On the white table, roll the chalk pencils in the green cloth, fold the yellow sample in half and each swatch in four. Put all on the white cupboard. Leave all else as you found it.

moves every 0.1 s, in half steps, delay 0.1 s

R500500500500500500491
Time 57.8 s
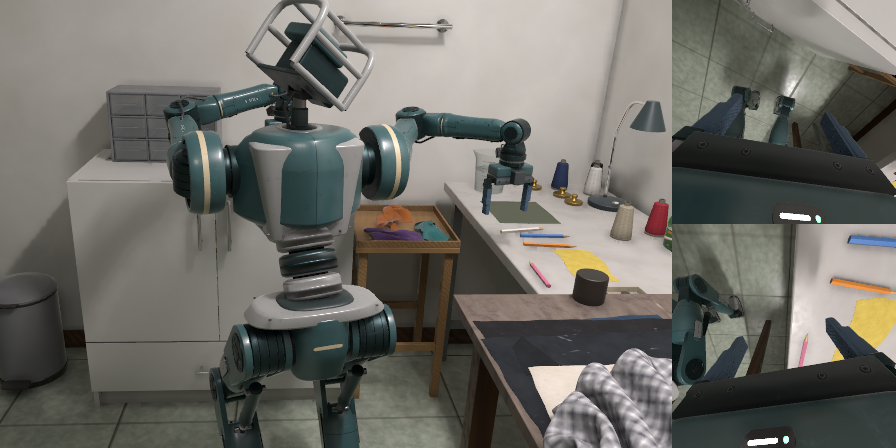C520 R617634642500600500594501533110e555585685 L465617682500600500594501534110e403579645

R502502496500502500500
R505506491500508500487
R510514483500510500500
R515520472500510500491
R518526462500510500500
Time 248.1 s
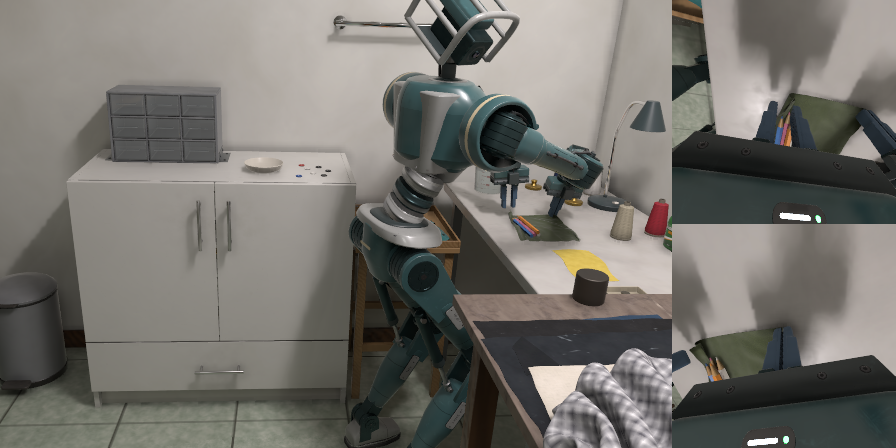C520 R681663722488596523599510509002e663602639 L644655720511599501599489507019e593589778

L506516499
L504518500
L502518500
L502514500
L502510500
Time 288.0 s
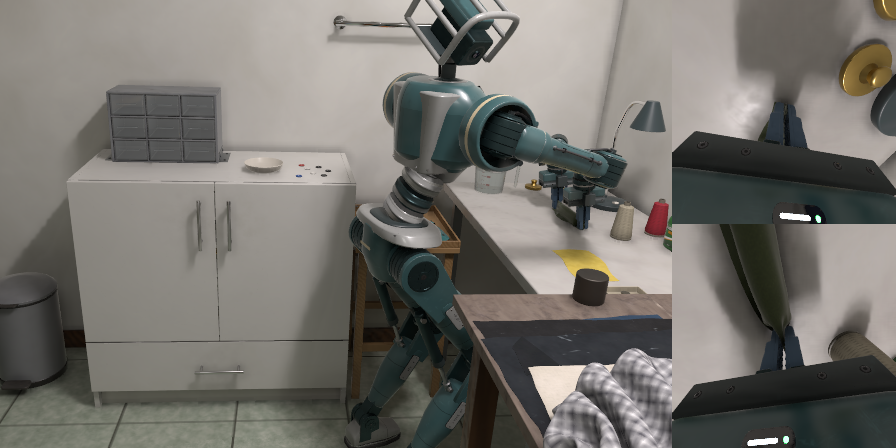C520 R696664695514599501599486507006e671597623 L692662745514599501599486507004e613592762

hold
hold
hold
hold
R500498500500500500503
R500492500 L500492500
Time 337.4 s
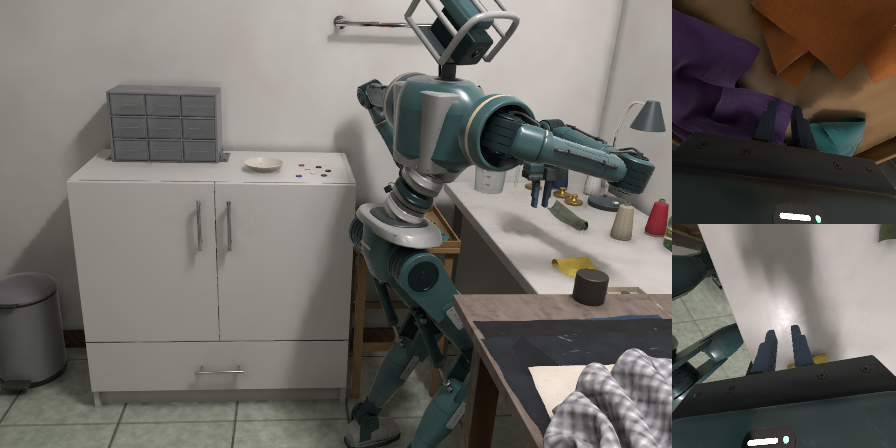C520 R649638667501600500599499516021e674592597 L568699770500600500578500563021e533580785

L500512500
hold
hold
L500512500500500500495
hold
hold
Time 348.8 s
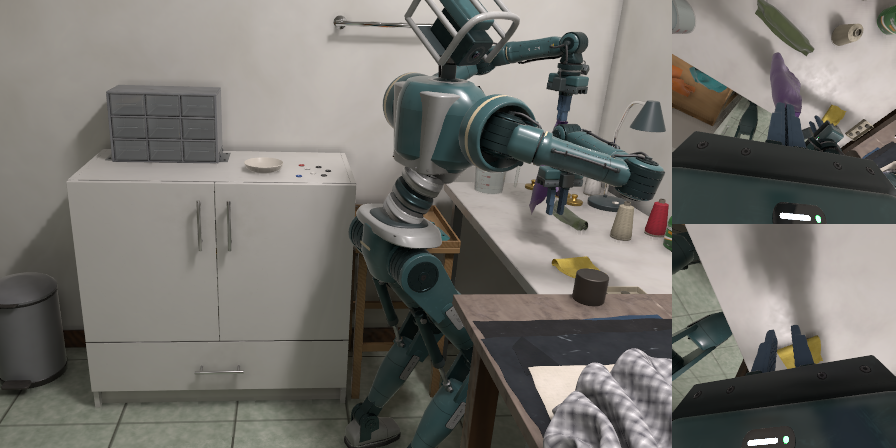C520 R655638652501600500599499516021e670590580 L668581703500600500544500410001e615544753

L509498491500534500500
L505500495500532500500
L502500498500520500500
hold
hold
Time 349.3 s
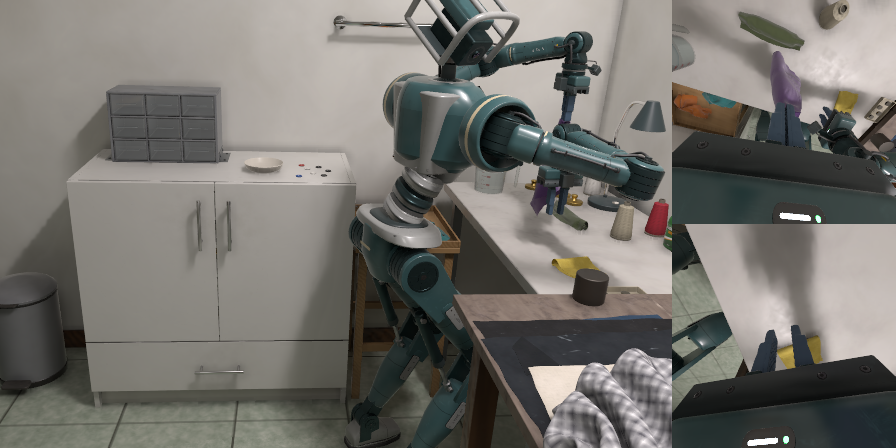C520 R655638652501600500599499516021e670590580 L670580701500600500520500402001e617545750

hold
hold
hold
hold
hold
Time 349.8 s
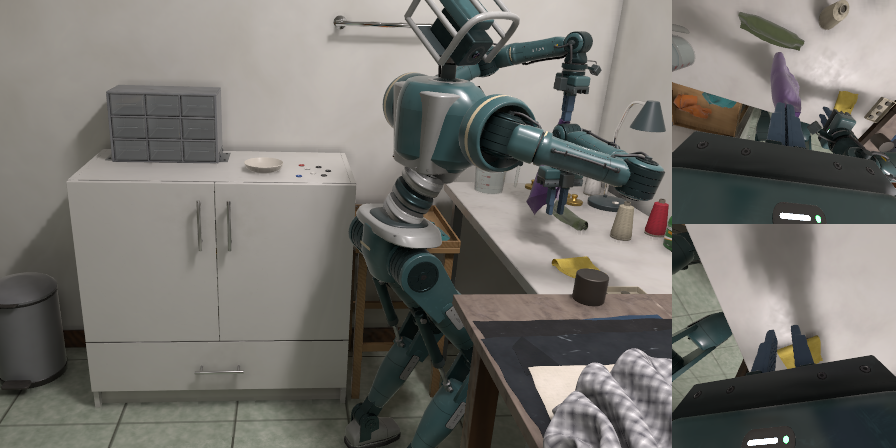C520 R655638652501600500599499516021e670590580 L670580701500600500520500402001e617545751

hold
hold
hold
hold
hold
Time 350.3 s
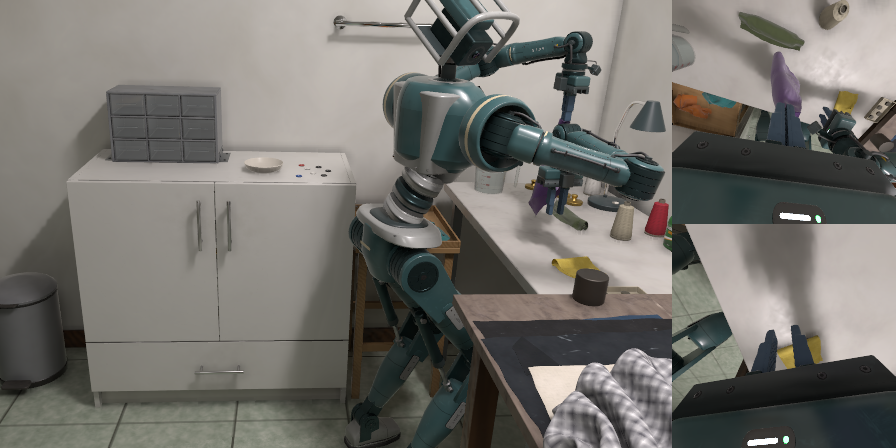C520 R655638652501600500599499516021e670590580 L670580701500600500520500402001e617545751

hold
hold
hold
hold
hold
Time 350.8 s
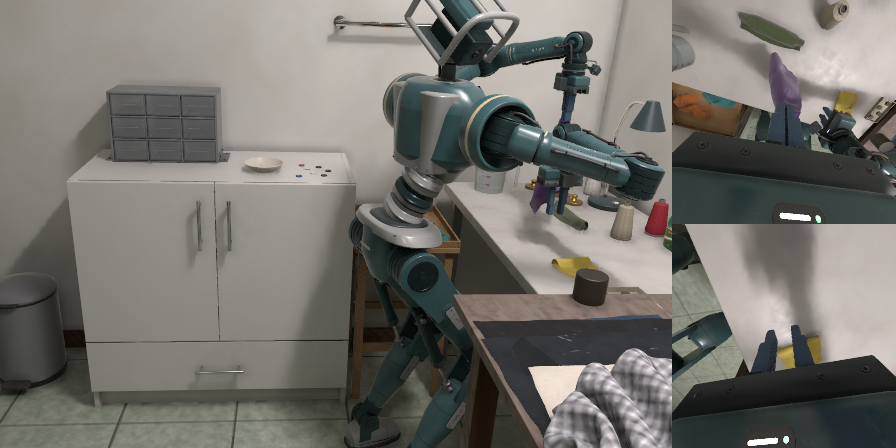C520 R655638652501600500599499516021e670590580 L670580701500600500520500402001e617545751

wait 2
L503500492
L504500481500498500500
L506500469500496500500
L510500463
L511500458500498500500
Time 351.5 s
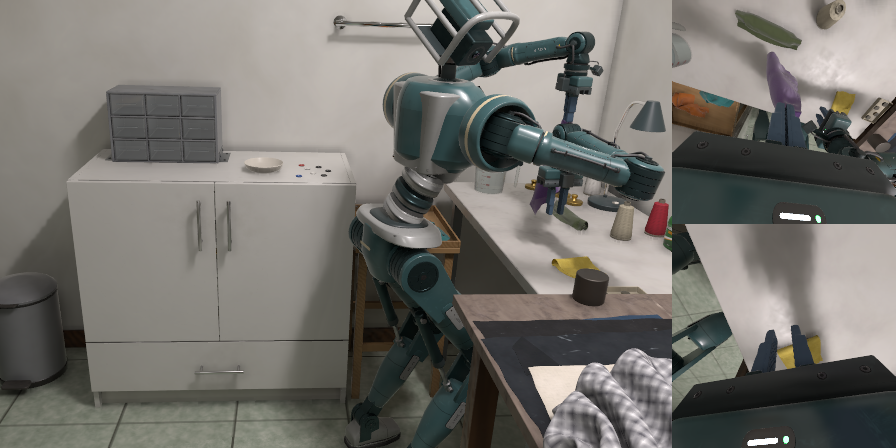C520 R655638652501600500599499516021e670590580 L671580697500600500521500402001e619545748

L511500458500496500500
L508500467500496500500
L506502479
L503506490500498500500
L500510498
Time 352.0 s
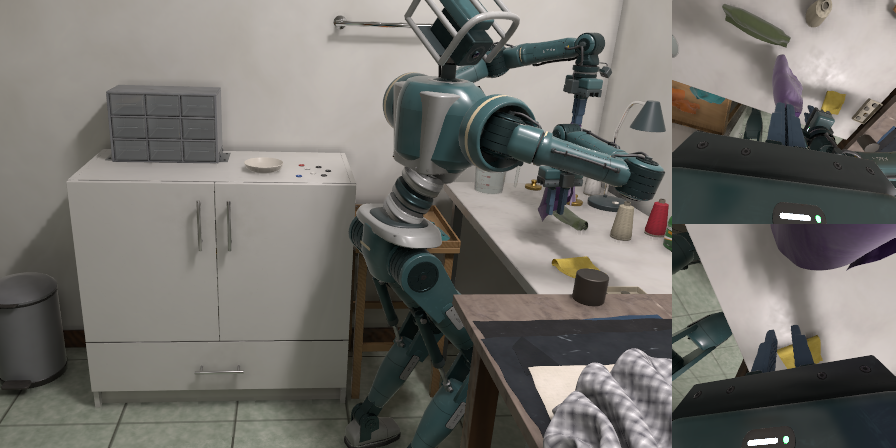C520 R655638652501600500599499516021e670590580 L673580688500600500524500403001e623544740

L498518502500498500500
L498524504
L499528506
L497528508500498498500
L492528515498498498500
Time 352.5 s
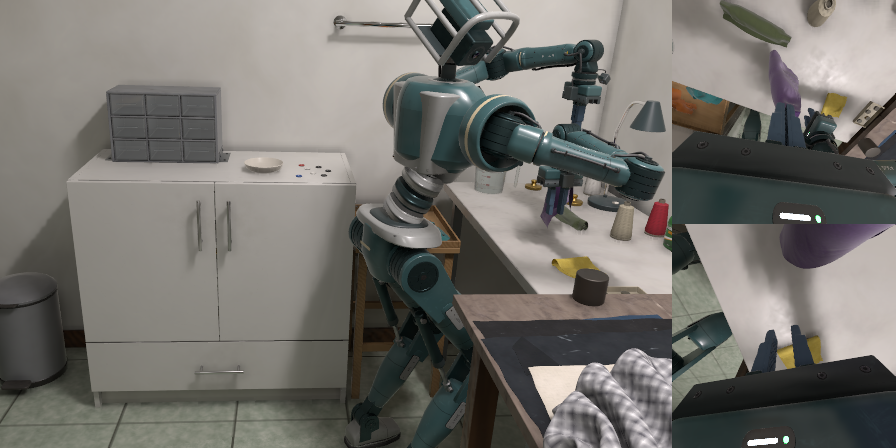C520 R655638652501600500599499516021e670590580 L673586688500600500526500403001e623547741

L485526526494498499500
L479528541494496497500e473512558
L474530551494496497500
L470530556494498497500
L468532556494498497500
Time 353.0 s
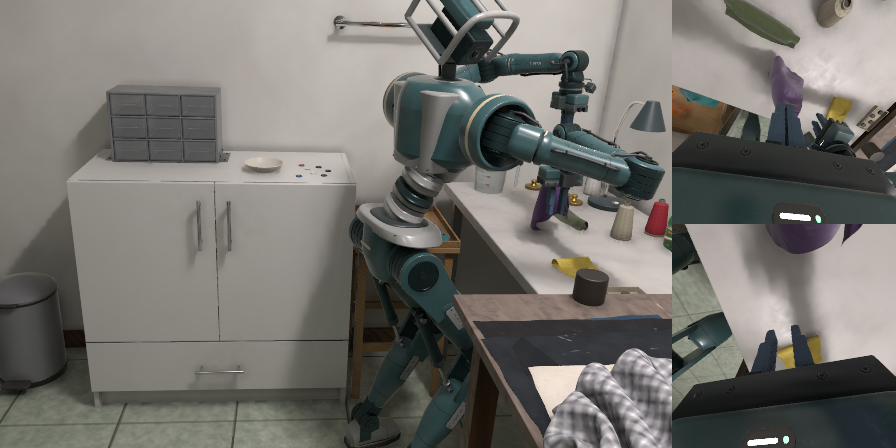C520 R655638652501600500599499516021e670590580 L668594697503600496529495404001e618551754

L470534552496496498500
L474536549496496498500
L473540547496498498500
L473542547496498498500
L473542547496496498500
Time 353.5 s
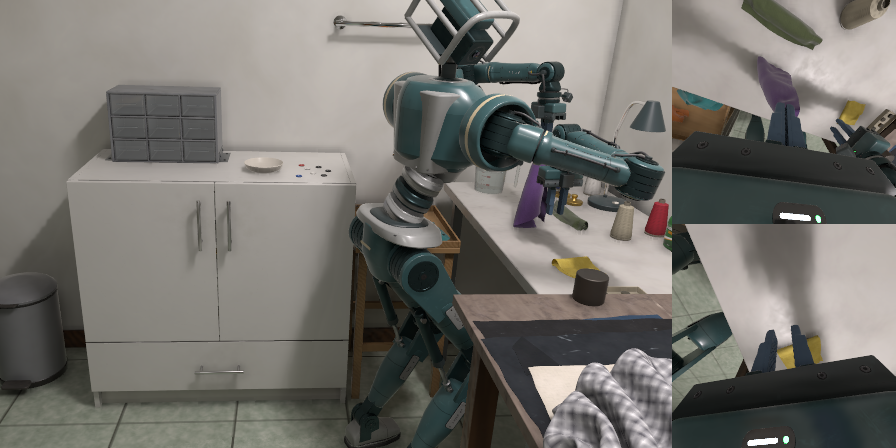C520 R655638652501600500599499516021e670590580 L661604711506599491531490405001e606559770

L473544545496496498500
L473544545496496498500
L475544543496498498500
L475544543496498498500
L475544543496498498500
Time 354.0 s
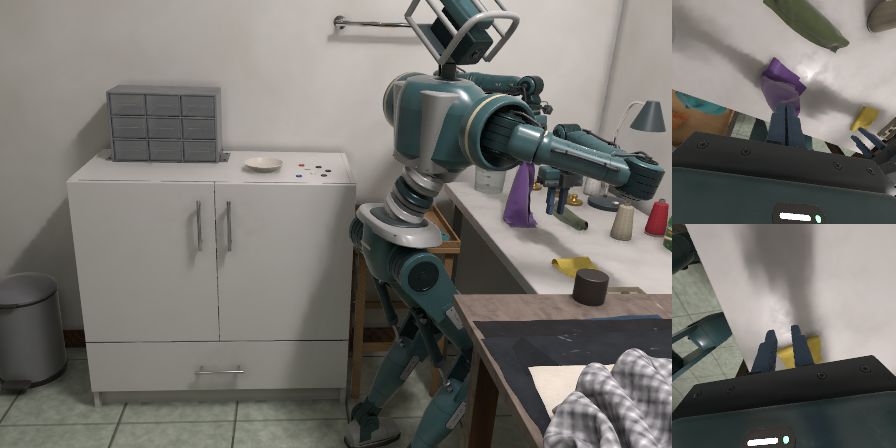C520 R655638652501600500599499516021e670590580 L653616724508599487534485407001e593567780

L477544541496498498500e450516522
L477544541496498498500
L476544539
L476546537498498500500
L480546535496496498500
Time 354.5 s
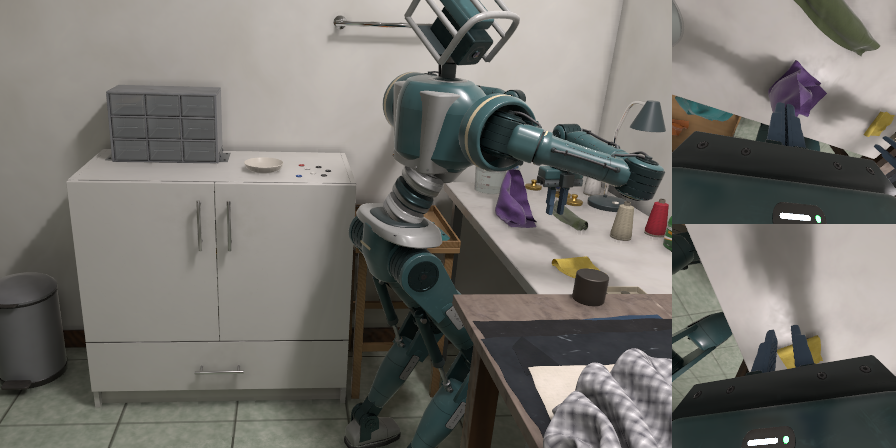C520 R655638652501600500599499516021e670590580 L647628736509598484535481408001e580572786

L480546533
L481548530498498498500
L483552528498498498500
L483554528498496500500
L485554526498496500500
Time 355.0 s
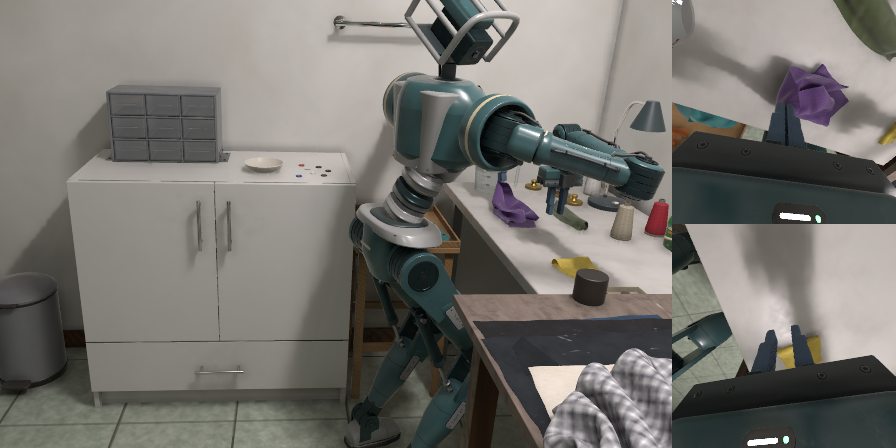C520 R655638652501600500599499516021e670590580 L642642744511598481537478410001e570578788

L488542518498498498500
L491528513500498498500
L497514506500498500500
L500504502
hold
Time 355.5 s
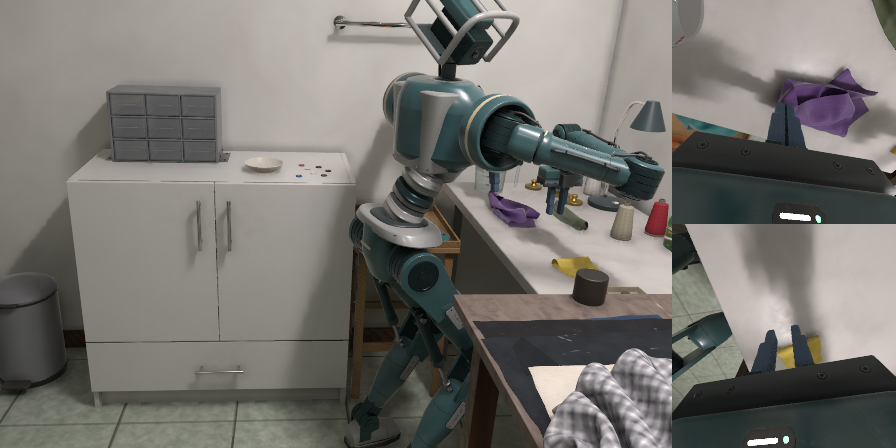C520 R655638652501600500599499516021e670590580 L639651749512597480540477411001e565581788

hold
hold
hold
hold
L502490496500496502500
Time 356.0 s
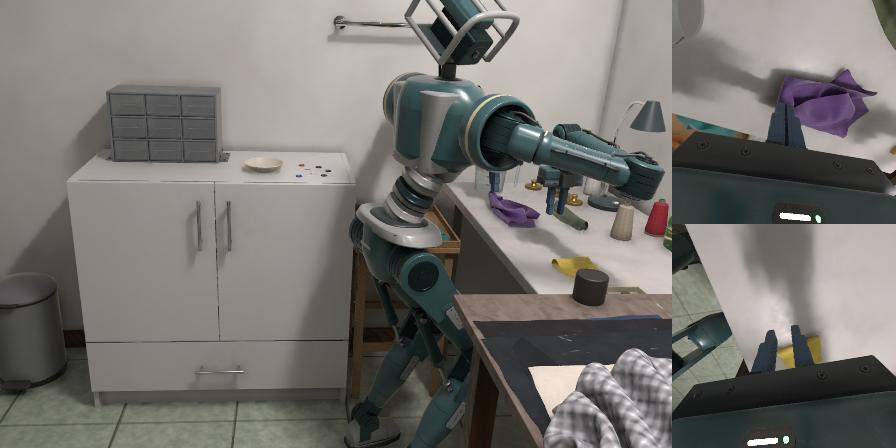C520 R655638652501600500599499516021e670590580 L639651749512597480540477411001e566581788

L503478494502490504500
L507462489504488503500
L510446483502488504500e516476500
L512436478503490506500
L513430476503490506500
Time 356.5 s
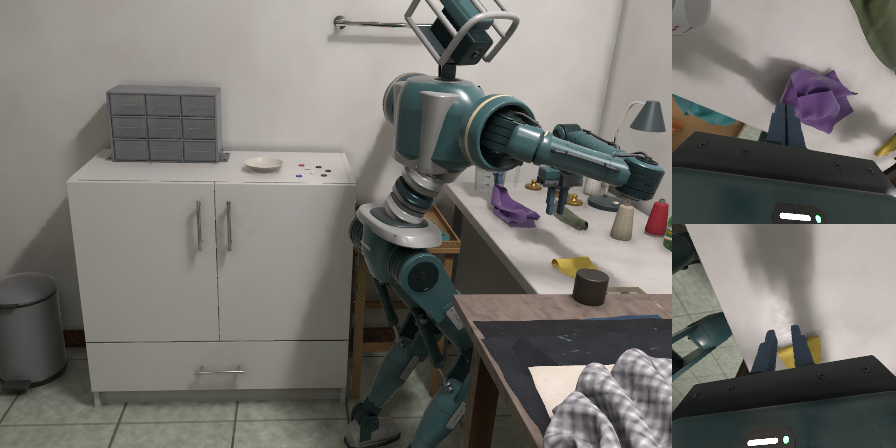C520 R655638652501600500599499516021e670590580 L640642746510598483548481415001e568578788

L513428474502488504500
L513428472502488504500
L517428472505486505500
L519428470505482507500
L520426467503480506500
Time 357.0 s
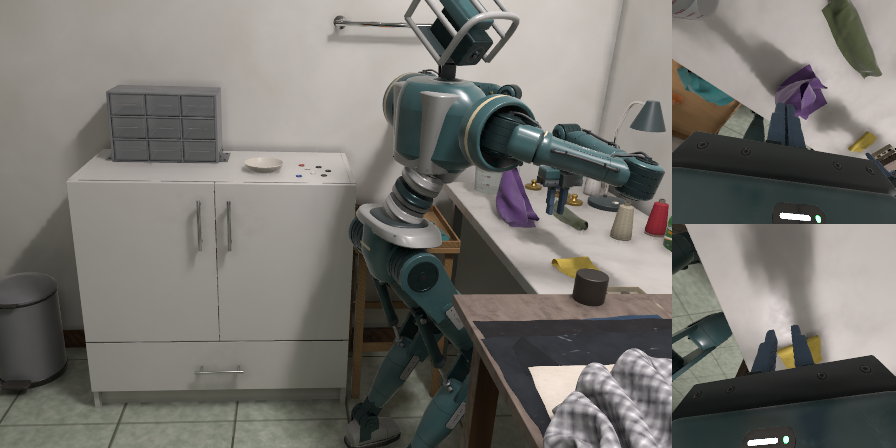C520 R655638652501600500599499516021e670590580 L644622738507599488559486421001e577571787

L522422465503478506500
L524422463505480505500e551452474
L524424463505480505500
L520430467505480505500
L515434474503480506500
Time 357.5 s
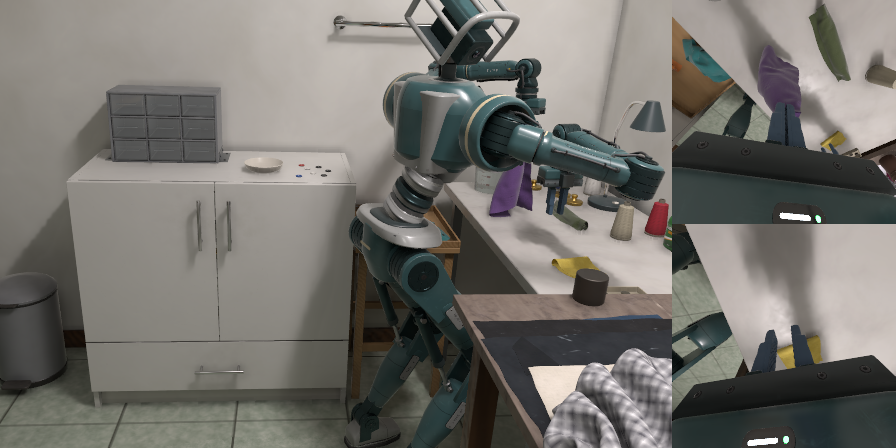C520 R655638652501600500599499516021e670590580 L650600729504600493574493433001e590559780

L512440478502482504500
L510444479502486502500
L510446481502488502500
L510446483502488502500
L508450483502486502500e513464476
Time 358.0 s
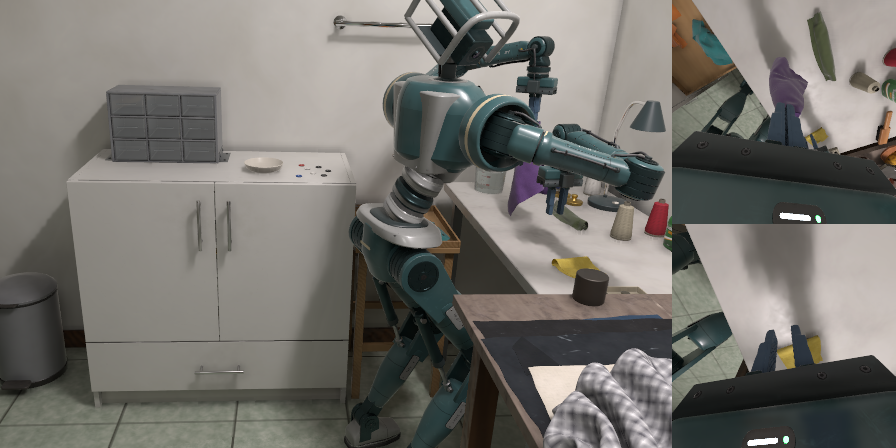C520 R655638652501600500599499516021e670590580 L653584723502600496583497445001e598550773

L506454485502486502500e509464477
L505460487504488502500e503462477
L505466489504488502500e499460478
L503474494502488502500e498470484
L502484496502488500500
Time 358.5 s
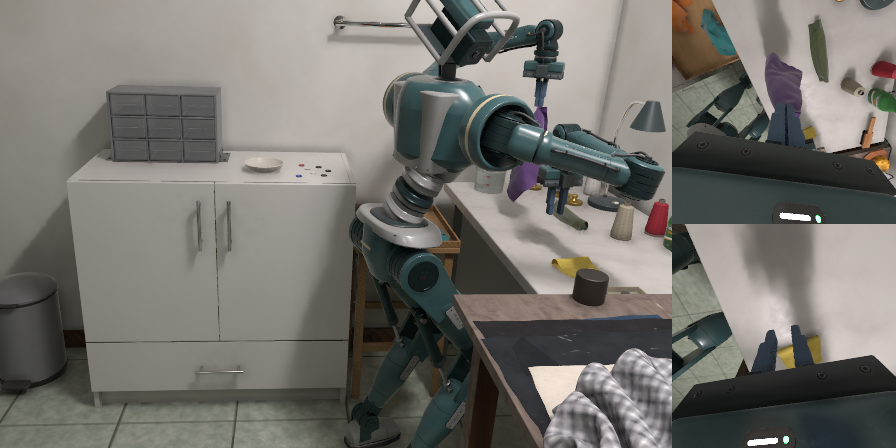C520 R655638652501600500599499516021e670590580 L655573719500600499590499456001e600540766

hold
L500498500500498500500
hold
hold
hold
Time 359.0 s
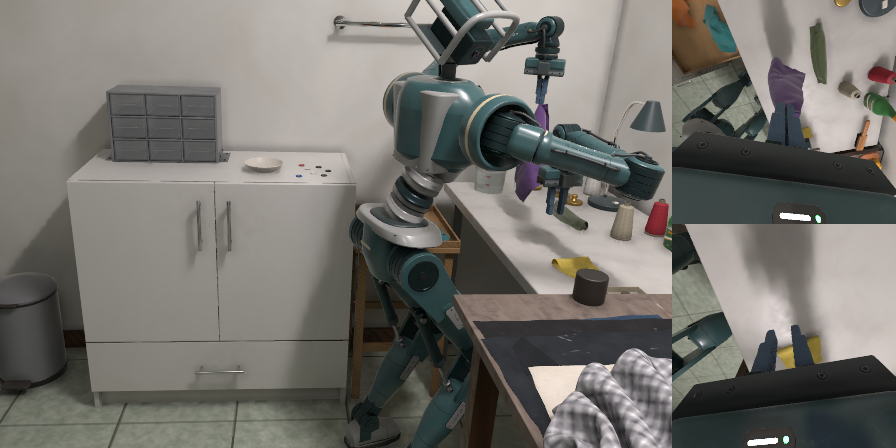C520 R655638652501600500599499516021e670590580 L655571719500600500591500459001e600538765

hold
hold
hold
hold
hold
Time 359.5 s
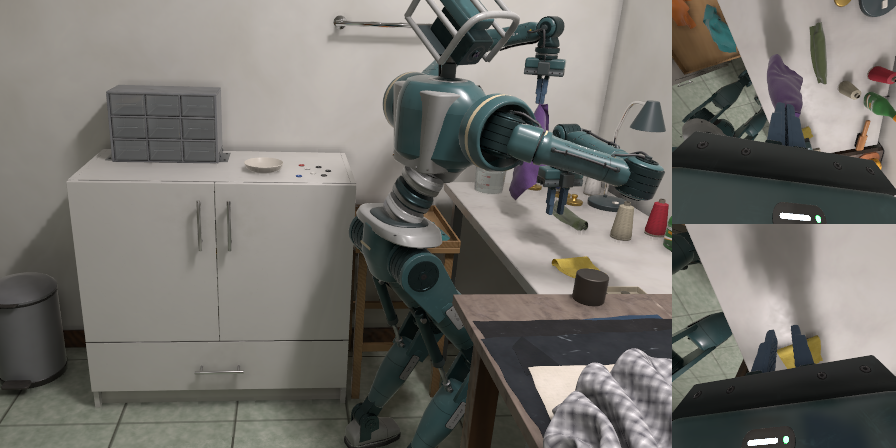C520 R655638652501600500599499516021e670590580 L655571719500600500591500459001e600538765

hold
hold
hold
hold
hold
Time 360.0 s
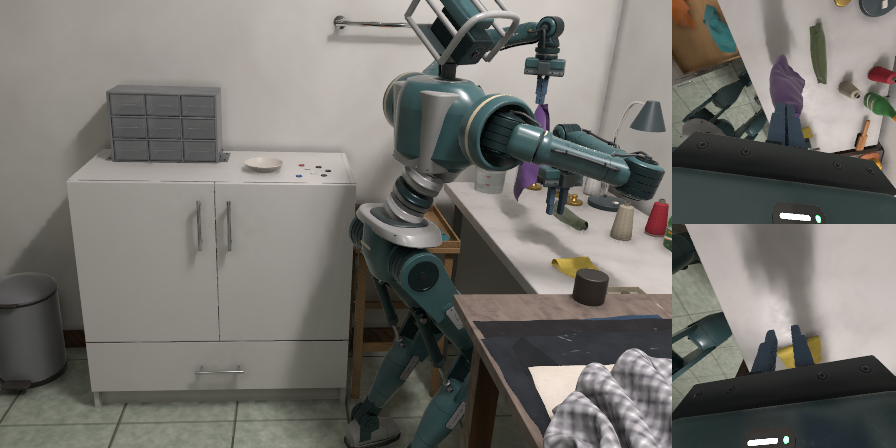C520 R655638652501600500599499516021e670590580 L655571719500600500591500459001e600538765

hold
hold
hold
hold
hold
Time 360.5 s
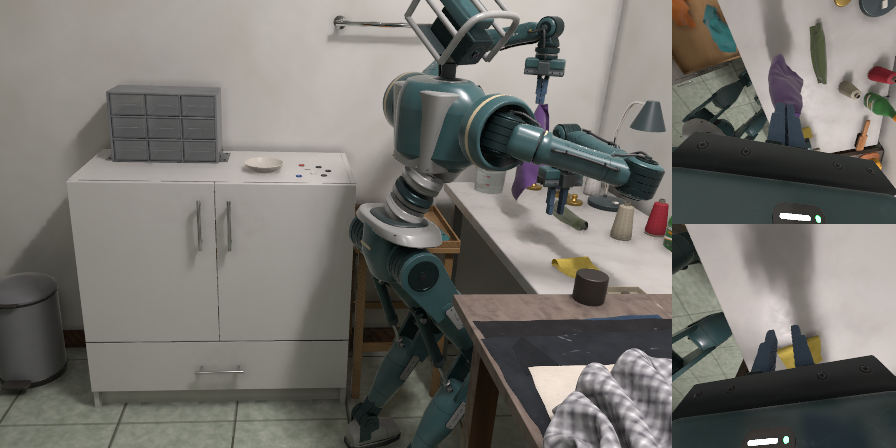C520 R655638652501600500599499516021e670590580 L655571719500600500591500459001e600538765

hold
hold
hold
hold
hold
